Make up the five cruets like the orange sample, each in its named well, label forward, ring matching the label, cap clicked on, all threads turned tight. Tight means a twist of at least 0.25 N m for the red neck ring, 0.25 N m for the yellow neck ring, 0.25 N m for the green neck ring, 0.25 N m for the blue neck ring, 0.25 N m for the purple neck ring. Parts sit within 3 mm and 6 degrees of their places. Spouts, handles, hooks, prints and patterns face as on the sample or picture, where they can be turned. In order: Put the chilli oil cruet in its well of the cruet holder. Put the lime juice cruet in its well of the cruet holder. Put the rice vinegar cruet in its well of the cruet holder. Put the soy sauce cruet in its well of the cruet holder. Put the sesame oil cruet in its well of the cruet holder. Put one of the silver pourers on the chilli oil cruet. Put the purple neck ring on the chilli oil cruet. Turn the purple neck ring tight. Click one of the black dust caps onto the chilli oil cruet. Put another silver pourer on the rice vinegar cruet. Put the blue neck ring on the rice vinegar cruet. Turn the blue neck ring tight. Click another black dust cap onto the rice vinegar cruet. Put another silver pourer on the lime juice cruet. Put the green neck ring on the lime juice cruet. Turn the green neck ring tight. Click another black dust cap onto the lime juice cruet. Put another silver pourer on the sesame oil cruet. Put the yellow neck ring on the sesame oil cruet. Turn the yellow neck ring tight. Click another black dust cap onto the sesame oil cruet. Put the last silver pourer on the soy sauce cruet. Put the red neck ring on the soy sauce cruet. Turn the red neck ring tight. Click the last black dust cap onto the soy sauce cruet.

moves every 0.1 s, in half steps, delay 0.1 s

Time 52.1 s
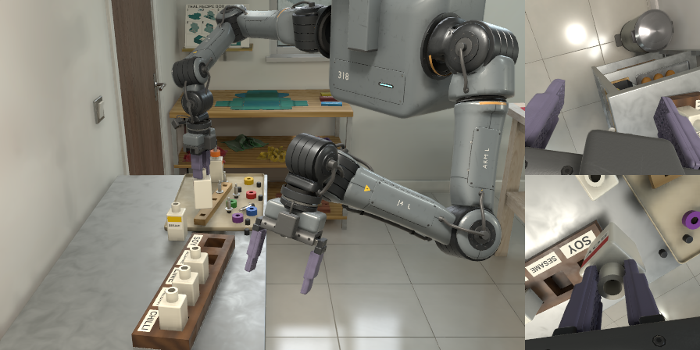C521 R455643614500600501549499587025e477543678 L505627453473594480411483541094e594618478

R535546421500534500500
R527554433498530499500
R519554458498522499500
R510544480500512500500
R504524495500506500500
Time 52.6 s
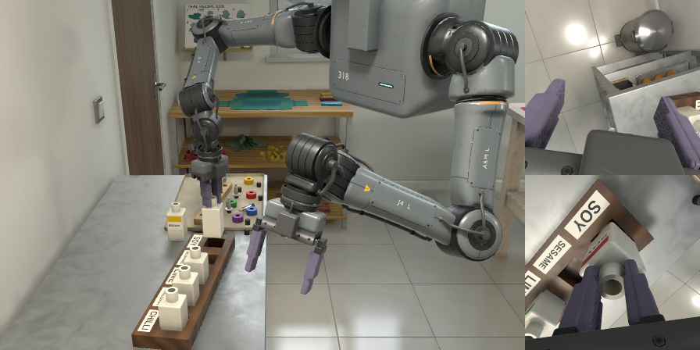C521 R463657596500600500570499572025e462549660 L505627452473594480411483541094e594618478

hold
R497498501
hold
hold
hold
R500506500
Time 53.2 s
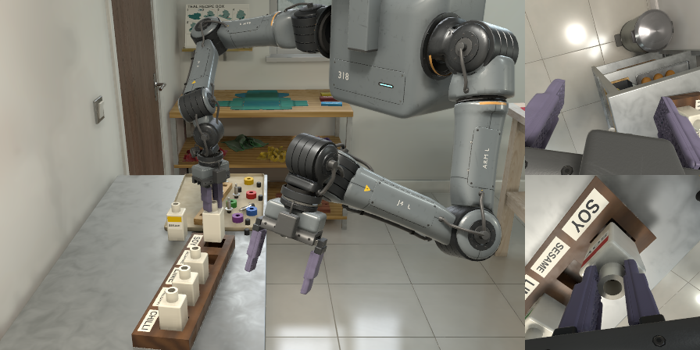C521 R463659596500600500571500570025e461550659 L505627452473594480411483541094e594618479

R500514500500498500500
R500522500
R500526500
R499528502
R500526500
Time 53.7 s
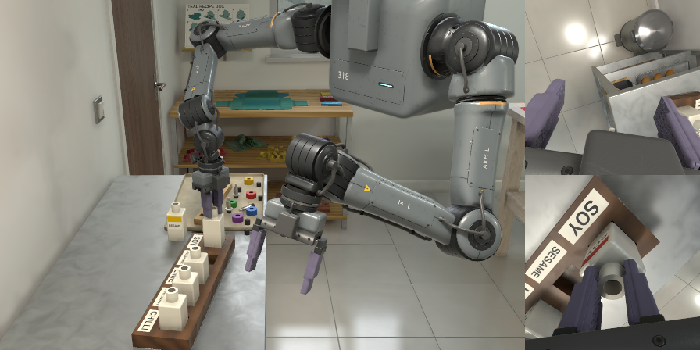C521 R463664596500600500570499571025e460552657 L505627453473594480411483541094e594618479

R500524500
R500520500
hold
R500502500
hold
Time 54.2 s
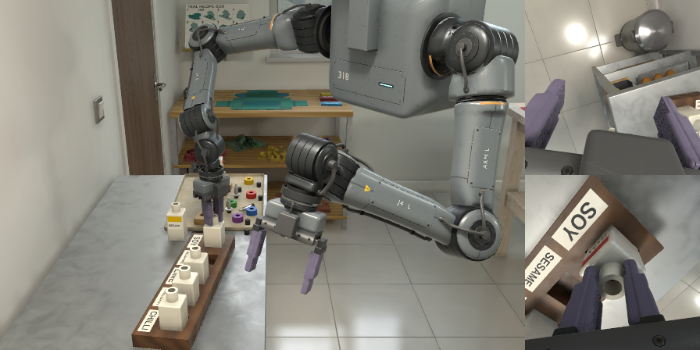C521 R463670596500600500570500571025e460555656 L505627453473594480411483541094e594618479

hold
R500500500500500500515
hold
hold
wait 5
R497482501
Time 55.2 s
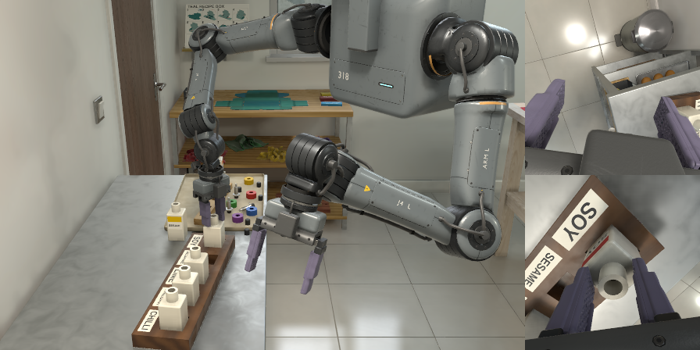C521 R463670596500600500570500571040e460555656 L505627453473594480411483541094e594618479

R491466508
R471464527
R452472546500502500504
R440482559
R434492563
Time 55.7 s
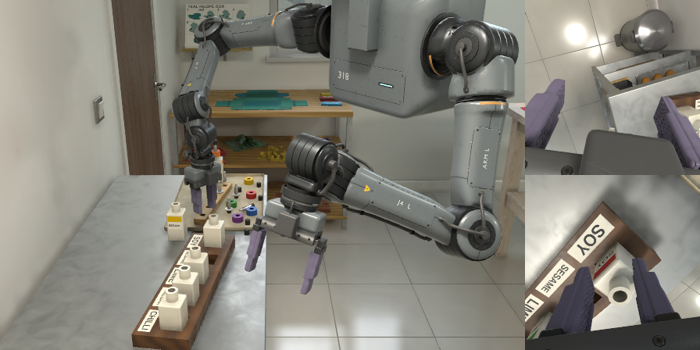C521 R455662603500600500571500570040e463551662 L505627453473594480411483541094e594618479

R432498563
R432500563
R437502562500502500500e507488511
R443506556
R456512541
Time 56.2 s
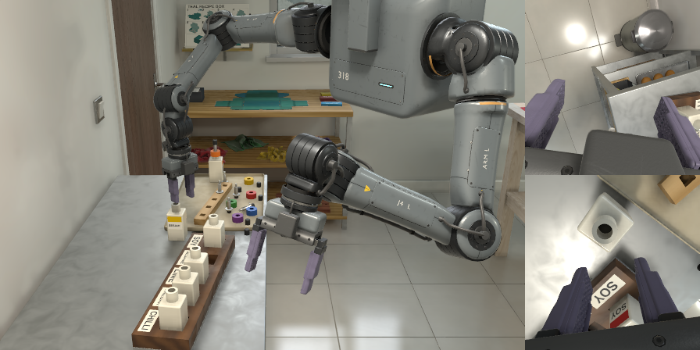C521 R437662621501600500572500570044e469547670 L505627453473594480411483541094e594618479

R475518526
R488512511
hold
hold
hold
R500512500
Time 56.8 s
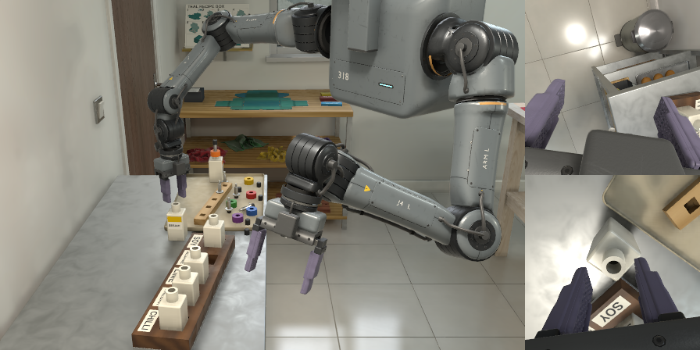C521 R432664626501600500572500570044e468547669 L505627453473594480411483541094e594618478

R500526500
R502530501
R500530500
R500526500
R500522500
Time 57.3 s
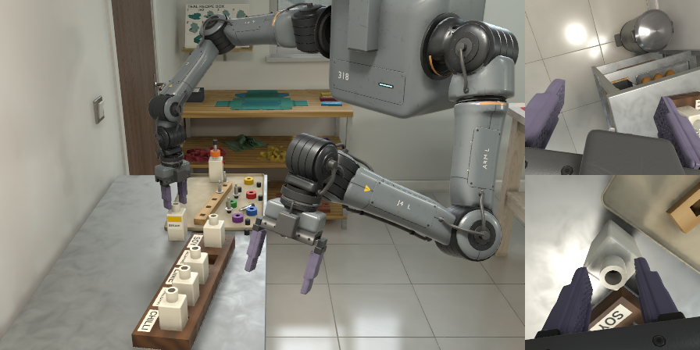C521 R432671626501600500572500570044e466550667 L505627453473594480411483541094e594618478

R500512500
hold
hold
R500500500500500500460
R500500500500500500460
R500500500500500500460
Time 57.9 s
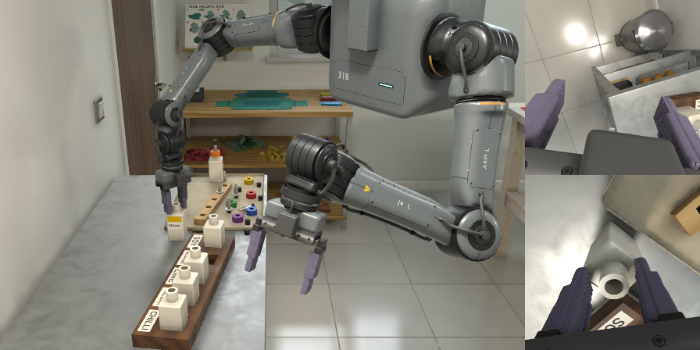C521 R432674626500600500572500570044e465551665 L505627453473594480411483541094e594618478

hold
R500500500500500500460
R500500500500500500471
hold
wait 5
R500482500500502500500
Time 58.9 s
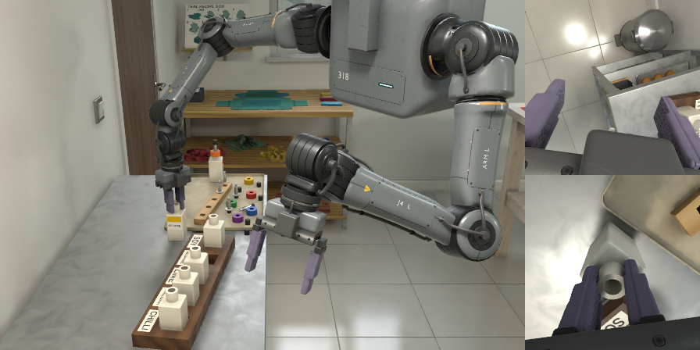C521 R432674626500600500572500570026e465551665 L505627453473594480411483541094e594618478

R501462498500506500500
R503444490500518500500
R508434481500530500500
R513438471500536500500
R519448464500536500500
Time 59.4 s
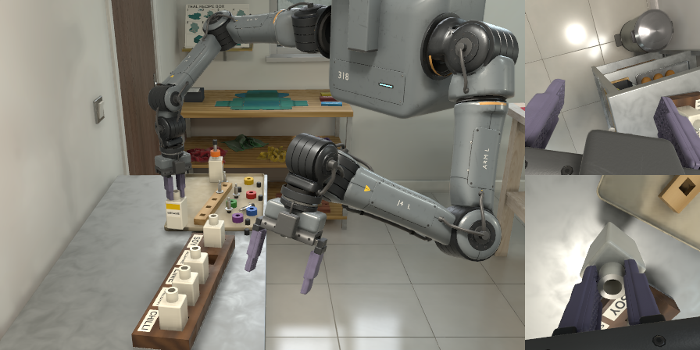C521 R433661623500600500583500556026e469547670 L505627453473594480411483541094e594618479

R521456458500536500500
R522462457501536498500
R523468453501536498500
R523472453500538500500
R523474453500538500500
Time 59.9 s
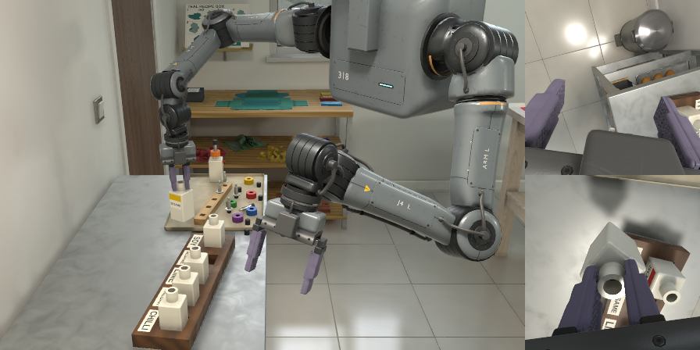C521 R440650611501600500597499524026e468546669 L505627453473594480411483541094e594618478

R523476453500536500500
R525480453500536500500
R525482453498536499500e480494475
R526482451498536499500
R524482451500538500500
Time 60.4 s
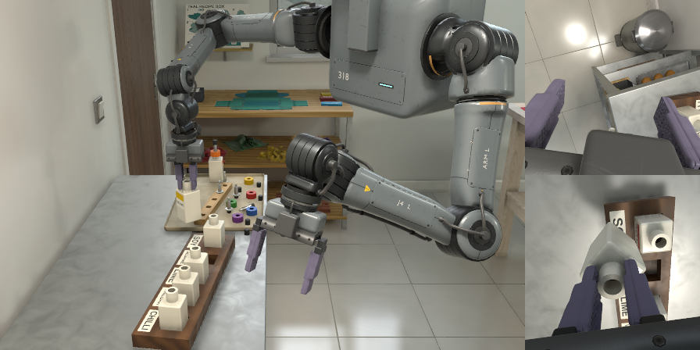C521 R447644598500600500599500489026e463545663 L505627453473594480411483541094e594618478

R526486449500538500500
R526490449500536500500
R527498448500536500500
R527506448500536500500
R526518449498536499500
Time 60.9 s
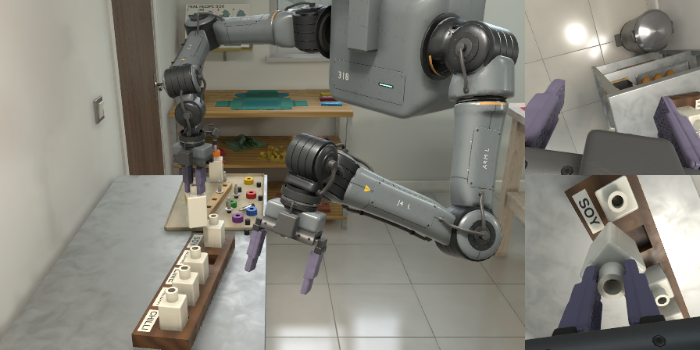C521 R454642583500600500589500455026e457546653 L505627453473594480411483541094e594618478

R525530453498538499500
R518546464500538500500
R512558474501536498500e490528459
R509556486500528500500e495524475
R504546495500518500500e499522483
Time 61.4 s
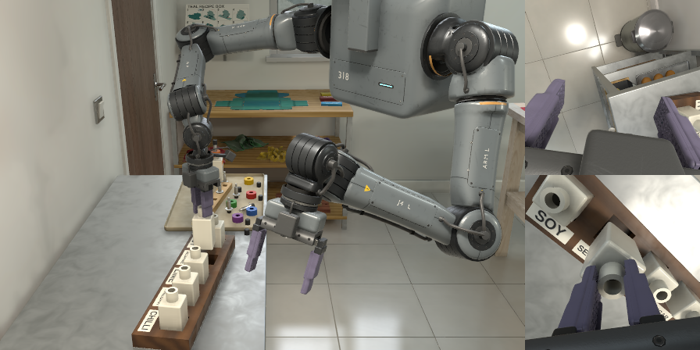C521 R459654573501600500569499427026e452553640 L505627452473594480411483541094e594618478

R501526498
hold
hold
hold
R500506500500502500500
R500514500
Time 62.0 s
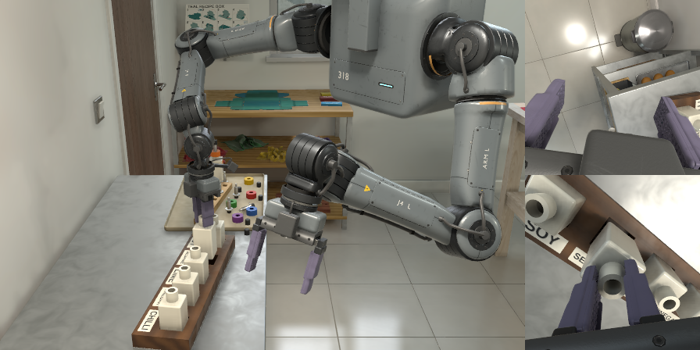C521 R459659573501600500565499424026e452556638 L505627453473594480411483541094e594618479

R499520502
R499526502
R500528500
R500526500499500502500
R500524500
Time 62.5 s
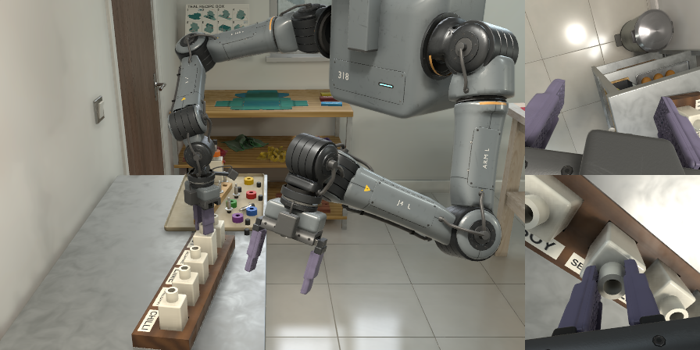C521 R459665573501600500564499423026e452559637 L505627453473594480411483541094e594618479

R500520500
R498510499
hold
hold
hold
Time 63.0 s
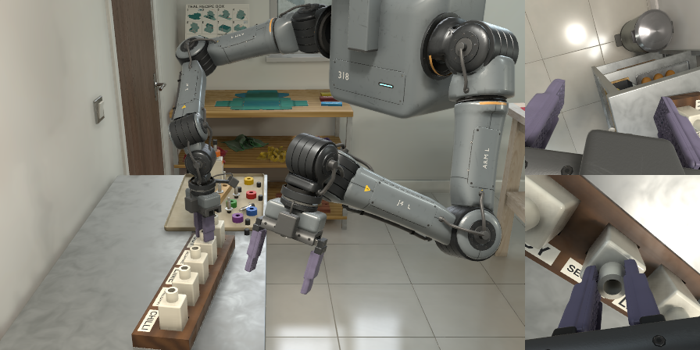C521 R459669573500600499564499423026e453561636 L505627452473594480411483541094e594618478

hold
hold
hold
hold
R498498499500500500515
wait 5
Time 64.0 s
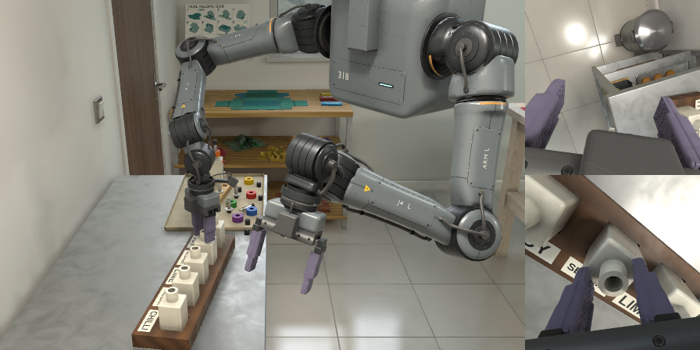C521 R459669573500600499564499423041e453561636 L505627453473594480411483541094e594618479

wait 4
R502502501
hold
hold
hold
R499478502500496500500
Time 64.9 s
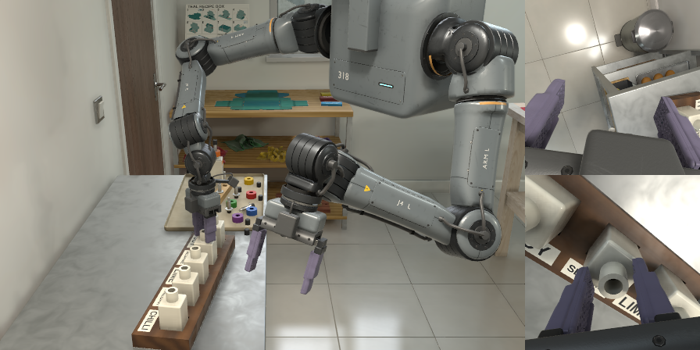C521 R459669573500600499564499423041e453561636 L505627453473594480411483541094e594618479

R502456507500492500500
R509446524500486500500
R519448546500480500490e512466550
R531464570500474500500e523468568
R537484585500470500500
